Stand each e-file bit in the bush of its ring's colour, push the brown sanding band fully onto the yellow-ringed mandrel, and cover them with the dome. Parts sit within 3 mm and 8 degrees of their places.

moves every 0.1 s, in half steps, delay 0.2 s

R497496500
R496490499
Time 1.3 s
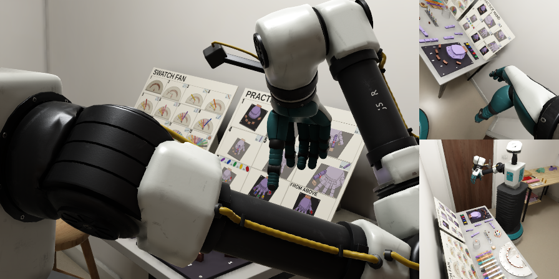C515 R533562439500600500541500591096t515488623i521606624m504606625r487607622l472604602e559568374

R496474499e500478492
R496456499501500499500e497460489
R496442499e494450489
R496444499e494452491
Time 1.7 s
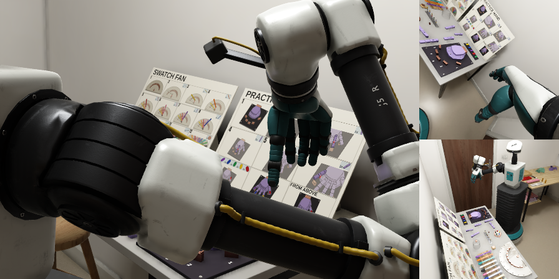C515 R533559439500600500541500591096t515488623i521606624m504606625r487607622l472604602e559567375

R497452500e494456489
R499466501e496462479
R497484503e497478480
R497496503
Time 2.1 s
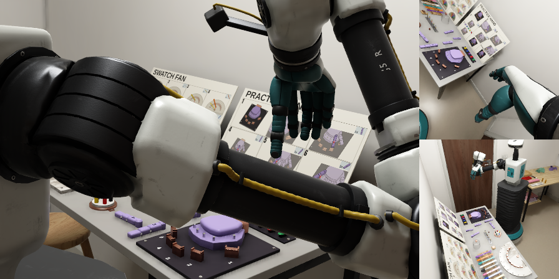C515 R533549439500600501541499591096t515488623i521606624m504606625r487607622l472604602e557558375

hold
R497496500500500500500
hold
hold
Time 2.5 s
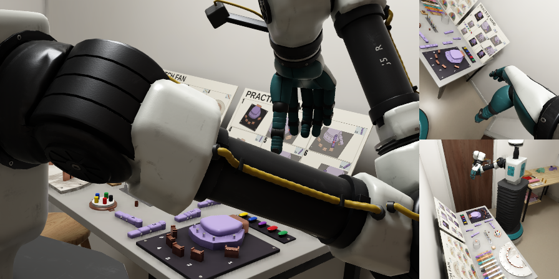C515 R533549439500600501541499591096t515488623i521606624m504606625r487607622l472604602e556556373

B500501500
B502505498
B504511496
B505517495
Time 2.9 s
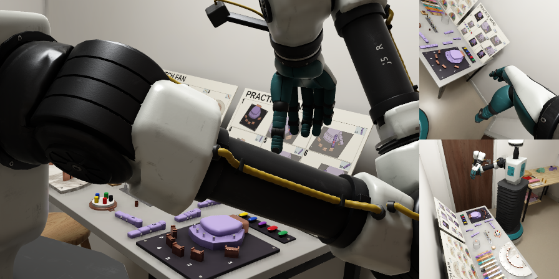C515 R533548439500600501541500591096t515488623i521606624m504606625r487607622l472604602e556556373

B506522494
B509527492
B511533490
B512537488
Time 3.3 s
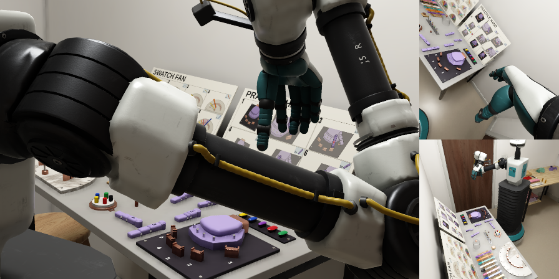C515 R527548443500600501542499591096t515488623i521606624m504606625r487607622l472604602e551556377

B513542487
B515546486
B516551484
B517553483
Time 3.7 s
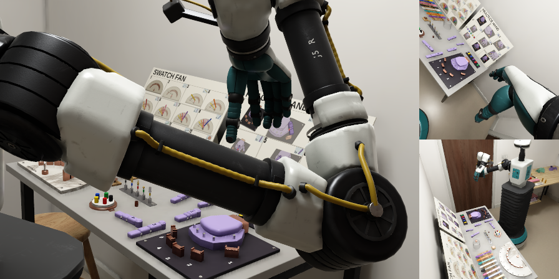C515 R517548451500600501545499589096t515488623i521606624m504606625r487607622l472604602e539556384

B519557483
B520561482
B521564480
R494496506 B521565479
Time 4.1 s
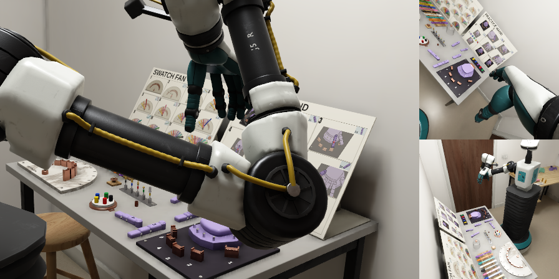C515 R502548463500600501550499587096t515488623i521606624m504606625r487607622l472604602e522556395

B522567479
B523570479
B524571478
B524572478
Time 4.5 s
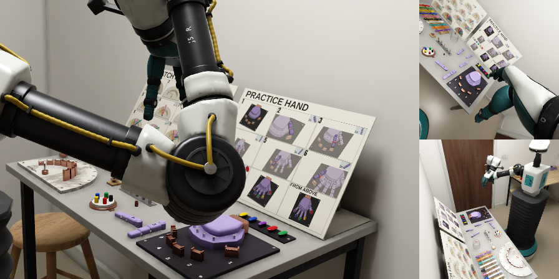C515 R486548480500600501555499583096t515488623i521606624m504606625r487607622l472604602e501556409

B523571478
B523571478
B523570478
B523571478
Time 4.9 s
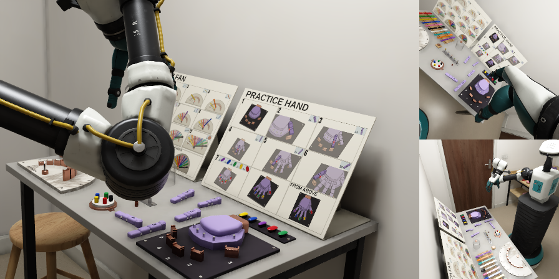C515 R468548499500600500561499580096t515488623i521606624m504606625r487607622l472604602e479556427

B523568479
B523568479
B521564480
B520561481
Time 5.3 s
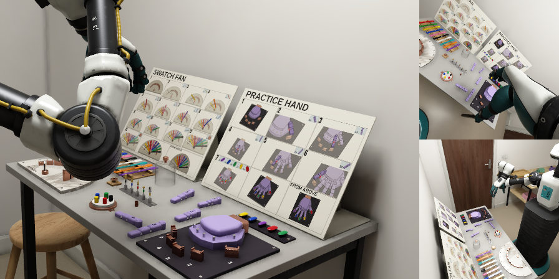C515 R453548517500600501566499575096t515488623i521606624m504606625r487607622l472604602e459556445

B519559482
B518556483
B517552484
B516548485
